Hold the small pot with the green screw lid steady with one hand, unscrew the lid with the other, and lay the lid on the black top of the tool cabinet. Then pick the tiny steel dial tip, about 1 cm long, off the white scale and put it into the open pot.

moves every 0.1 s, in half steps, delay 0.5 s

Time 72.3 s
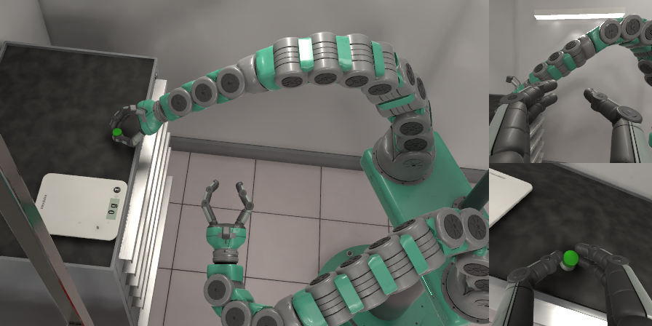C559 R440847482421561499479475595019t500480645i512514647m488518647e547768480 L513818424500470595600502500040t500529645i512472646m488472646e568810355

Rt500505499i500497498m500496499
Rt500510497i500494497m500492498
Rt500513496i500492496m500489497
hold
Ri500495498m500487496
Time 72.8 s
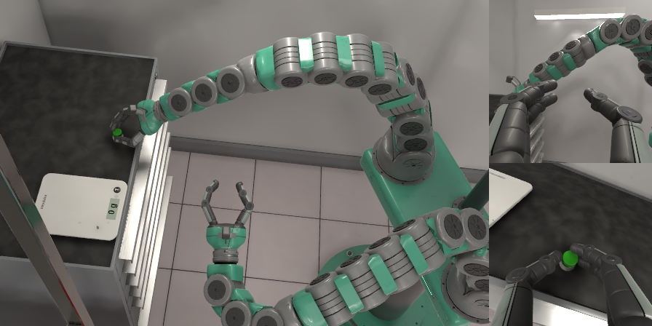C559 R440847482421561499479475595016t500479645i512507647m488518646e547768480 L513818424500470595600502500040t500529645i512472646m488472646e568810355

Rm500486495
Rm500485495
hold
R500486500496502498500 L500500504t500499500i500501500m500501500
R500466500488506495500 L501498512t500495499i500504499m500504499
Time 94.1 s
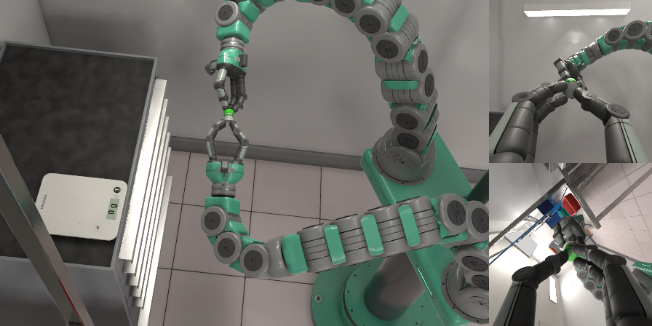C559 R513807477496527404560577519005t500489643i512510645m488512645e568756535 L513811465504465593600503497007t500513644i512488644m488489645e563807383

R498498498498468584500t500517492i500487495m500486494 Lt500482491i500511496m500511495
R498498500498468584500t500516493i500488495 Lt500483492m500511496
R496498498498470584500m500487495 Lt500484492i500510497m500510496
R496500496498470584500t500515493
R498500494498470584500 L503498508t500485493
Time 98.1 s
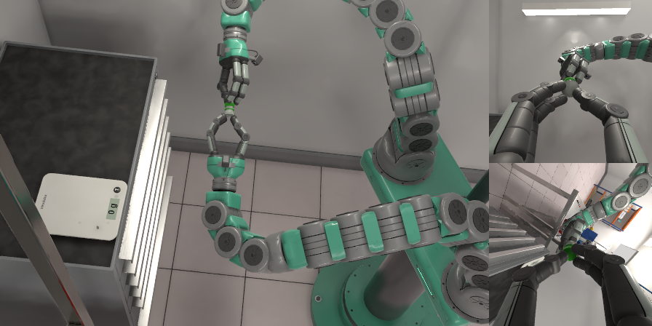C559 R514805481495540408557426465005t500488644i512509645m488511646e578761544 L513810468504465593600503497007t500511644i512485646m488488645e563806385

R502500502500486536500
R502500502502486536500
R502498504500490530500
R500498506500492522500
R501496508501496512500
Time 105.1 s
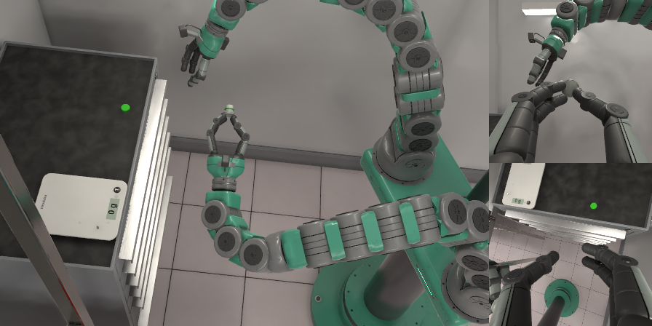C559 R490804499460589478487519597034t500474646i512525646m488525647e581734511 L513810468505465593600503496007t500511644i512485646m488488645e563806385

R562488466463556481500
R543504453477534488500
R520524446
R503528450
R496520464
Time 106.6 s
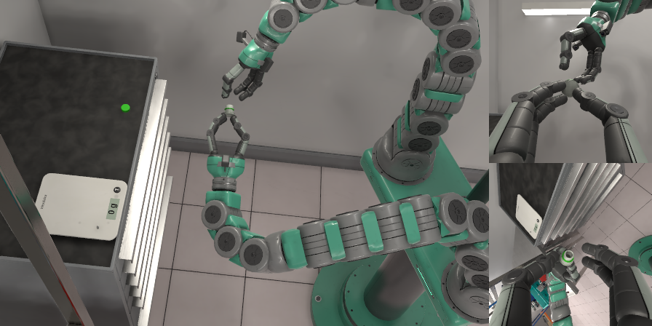C559 R516800482457584467569554547034t500474646i512525646m488525647e608726501 L513810468504465593600503496007t500511644i512485646m488488645e563806385

R487520487496502500500t500505500i500496500m500495500
R487526483494502500500i500496500
R489522485494502500500t500504499m500497500
R493516484t500501500
R495510486i500499500
R497504490
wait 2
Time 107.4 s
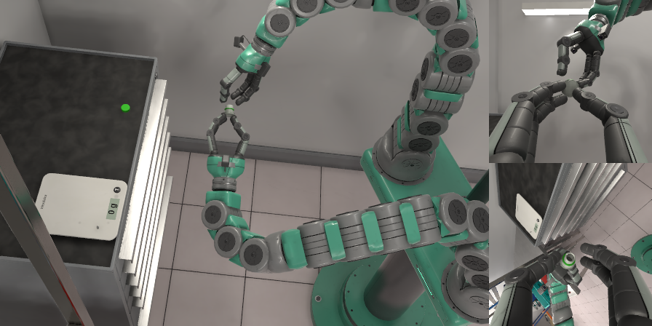C559 R514803480456583466570555546027t500478646i512522646m488522647e605728501 L513810468504465594600503496007t500511644i512485646m488488645e563806385

hold
Rt500505500i500496500m500495500
hold
Rt500505500i500496500m500495500
Rt500505500i500496500m500495500
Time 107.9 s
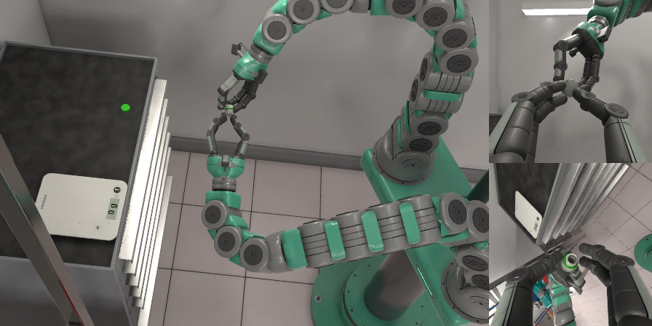C559 R513806477456583465570556544025t500479646i512521646m488521647e604729500 L513810468504465594600503496007t500511644i512485646m488488645e563806385

Rt500505500i500496500m500500499
Rt500505500i500496500m500500499
Rt500500499i500496501
Ri500496500
Rt500499500i500495500m500499500
Ri500494500m500500501
Ri500495500
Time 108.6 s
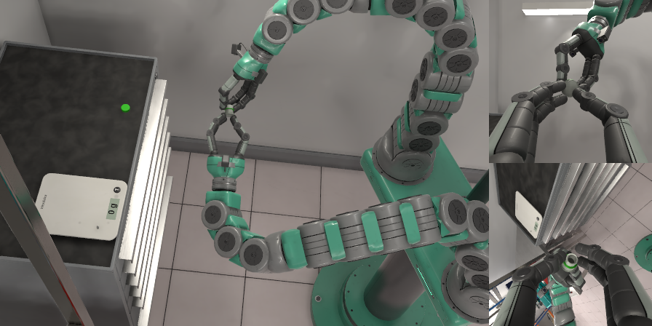C559 R513806477456583465570556544013t500486646i512514646m488517647e604729501 L513810468504465593600503496007t500511644i512485646m488488645e563806385

Rt500501500i500498500m500499500
Rt500506498i500497498m500495498
Rt500510496i500495497m500492497
Rt500512495i500493497m500490497
hold
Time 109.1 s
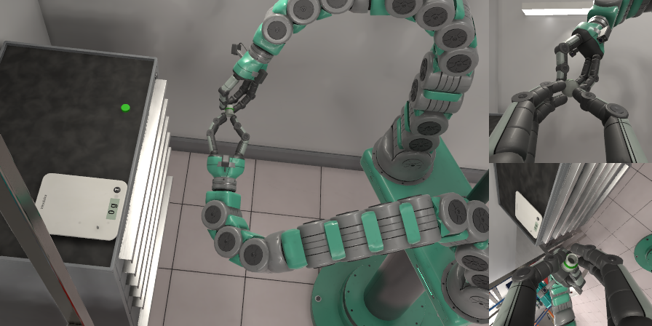C559 R513806477456583465570556544011t500485646i512508647m488518647e604729501 L513810468504465593600503496007t500511644i512485646m488488645e563806385

Rm500490497
Rt500509496
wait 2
Lt500490495i500509496m500507497
Lt500499498i500502498m500499499
Lt500510501i500493500m500490501
Lt500514502i500490501m500487502
Lt500515502i500490501m500488501
Rt500508497m500488496 Lt500508501i500494501
Lt500502500m500498500
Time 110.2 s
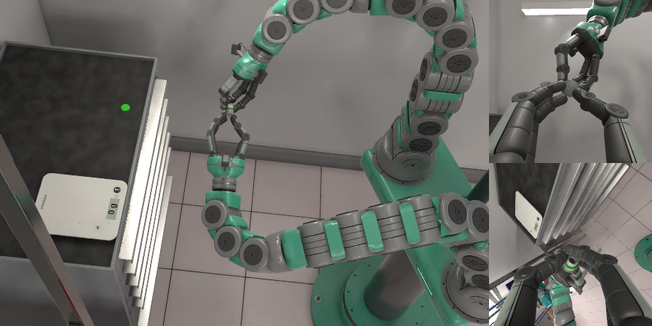C559 R513806477456583465570556544003t500489645i512500644m488517647e604729500 L513810468505465594600503496007t500512644i512485646m488488645e563806385

hold
hold
hold
R487498521509490509500 L500510468490500501500
R473498540519478519500 L503520434480500501500
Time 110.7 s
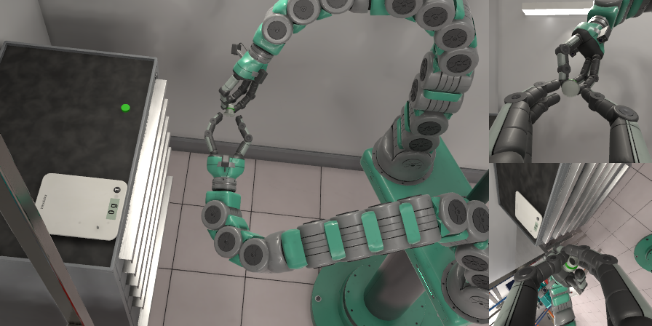C559 R513806477456583465570556544002t500490644i512500644m488517647e604729501 L513810468504465593600503496033t500526645i512476647m488476646e563806385

R448506536528472524500 L513520403470500500500
R427520519534470526500 L531514392462502501500
R418530502536468526500 L550500388460502501500
R418532496536468526500 L567488393460500503500
R417532494538470525500 L577482400458500503500
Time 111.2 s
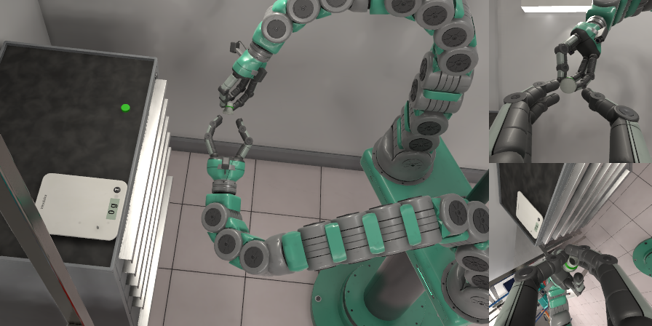C559 R511805480454582466565557550002t500490645i512500644m488517647e604729501 L513812464504469595600503496033t500526645i512475647m488476647e563806383

R417534494540470525500 L581476402458502503500
R417532492540470525500 L584476404458502501500
R417530492540470523500 L582476404458502501500
R415532494542472521500 L582474404458502501500
R415532492542472521500 L582478406460502501500
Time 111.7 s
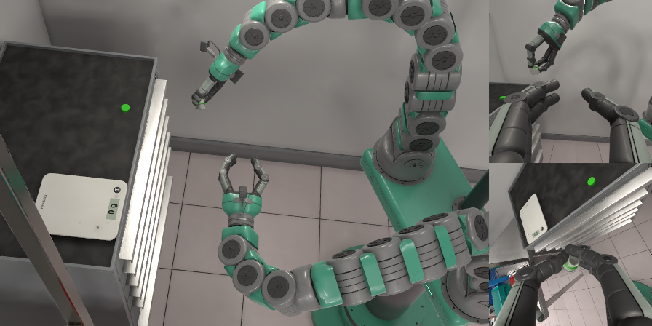C559 R492811484446580475536549580002t500490645i512500644m488517647e592733502 L525813437504500600600503496033t500526645i512475647m488476647e575788359

R417532492543472519500 L584476406460502501500
R419536494543472517500 L584476408460504501500
R417534494545472517500 L582474406460502501500
R417536494545474517500 L580476408460502501500
R423544491545476515500 L582476406458502501500
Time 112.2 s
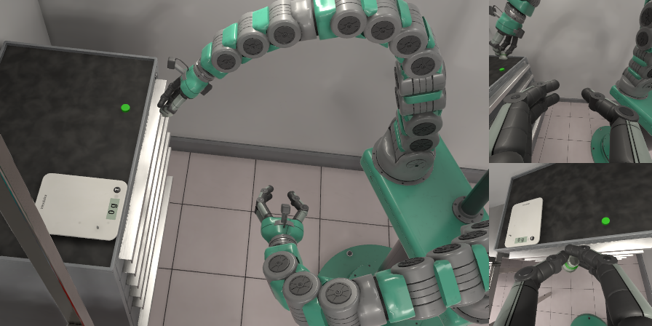C559 R470819483436576487505520598002t500490645i512500644m488517647e575741495 L546808413503535593600503495033t500526645i512475647m488476647e599761344

R433558493539478511500 L582478408460502499500
R452570495525486508500 L576476413462502501500
R470572498 L571480421464502500500
R484568497 L562484434470502498500
R494558498t500507497m500487495 L552486444474502498500
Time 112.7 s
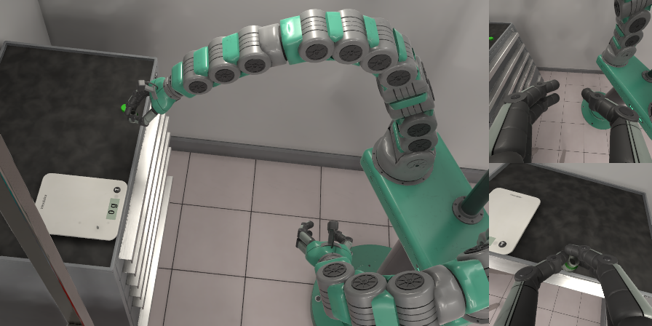C559 R451826482429570498482485597002t500490645i512500644m488517647e558752486 L565803391502562578600503494033t500526645i512475647m488476647e622741343

R500542500 L539488457480502499500
R500528502 L528492468486502501500
R500516500 L515496483492502499500
hold
hold
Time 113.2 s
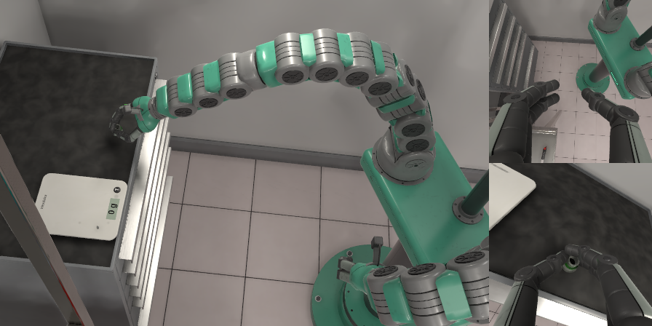C559 R439844481425566503473466590002t500490645i512500644m488517647e546765480 L585799367502585553600502493033t500526645i512475647m488476647e641728348

L500500500500500500500
Rt500505498m500491497
Rt500502499m500497499
Rt500499500i500501500m500501500
Rt500499500i500502500m500501500
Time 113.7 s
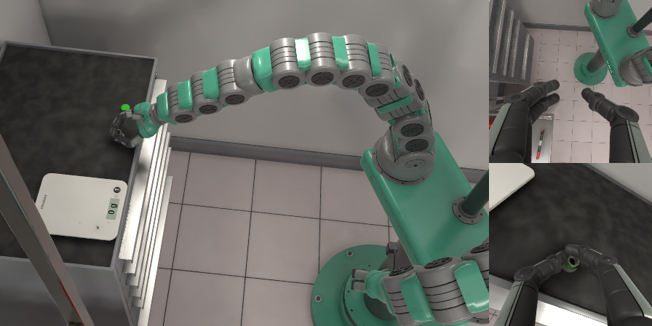C559 R439849481425566503474466590002t500489645i512500644m488517647e545768480 L590797361503589545600501492033t500526645i512475647m488476647e646725351

Rt500498500i500503500m500501500
R500500500t500497500i500503500m500502500
Rt500494500i500508501m500505500
Rt500491500i500516502m500507499
Ri500516502m500505499
Ri500512502m500501500
Rm500498500
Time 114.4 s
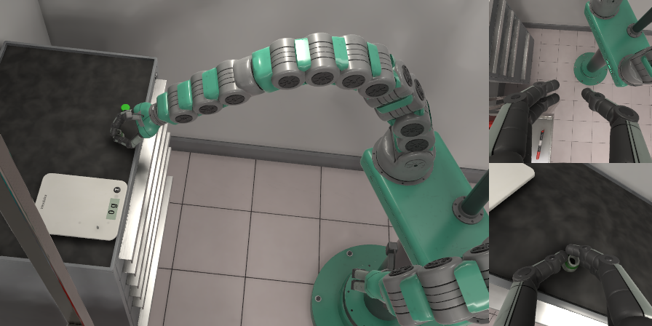C559 R439849481425566503474466590006t500487645i512502644m488519647e545768480 L590797361503589545600501492033t500526645i512475647m488476647e646725351

Rt500499501i500503501m500496501
Rm500497500
hold
Ri500501500
hold
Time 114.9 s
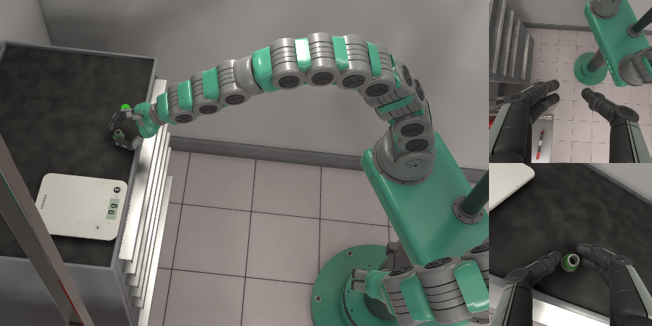C559 R439849481425566503474466590026t500478645i512518646m488525646e545768480 L590797361503589545600501492033t500526645i512475647m488476647e646725351

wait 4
R504464500502496498500
R508432493502490498500
R508426463502484498500
R507448425502482498500
R505472397504482496500
R500486390502484498500
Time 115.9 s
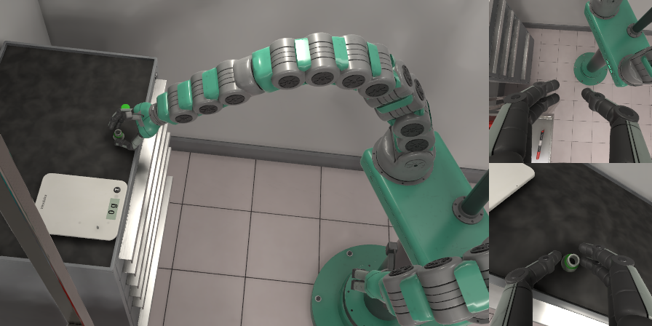C559 R439849481425566503474466590027t500477646i512521647m488522647e545768480 L590797361503589545600501492033t500526645i512475647m488476647e646725351

R500494386502484498500
R502496386502482498500
R502496386502482498500
R500496386502482500500
R500494386500482500500
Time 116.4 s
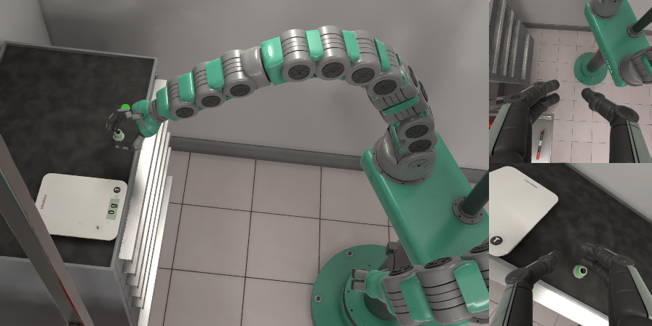C559 R441835468427568495462465586027t500477646i512521647m488522647e549761478 L590797361503589545600501492033t500526645i512475647m488476647e646725351

R502496390500482498500
R503502402502484498500
R500502416500486500500
R500512442500490502500
R500524468500492500500
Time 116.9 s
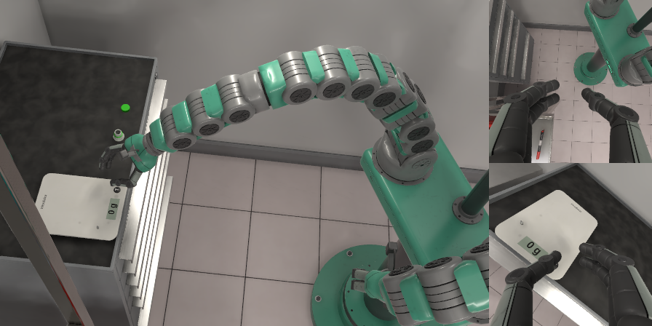C559 R441834438429569486449464578027t500477646i512521647m488522647e547762463 L590797361503589545600501492033t500526645i512475647m488476647e646725351

R501522486500496500500
hold
hold
hold
hold
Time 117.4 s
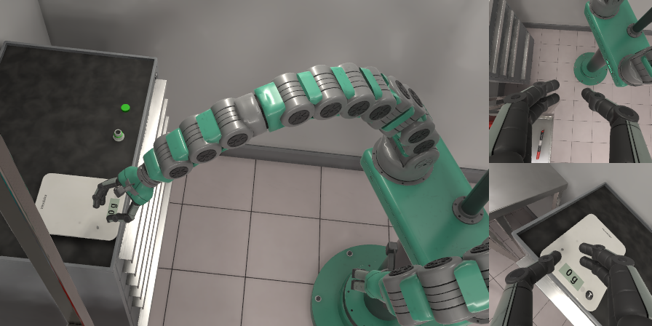C559 R441834415432570477439464571027t500477646i512521647m488522647e545766451 L590797361503589545600501492033t500526645i512475647m488476647e646725351

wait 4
R490508497t500503500i500498500m500498500
R481518493t500506500i500495500m500495500
R475524492
R477522492t500505500i500495500m500495500
R481520493498500502500t500504498i500498499m500498499
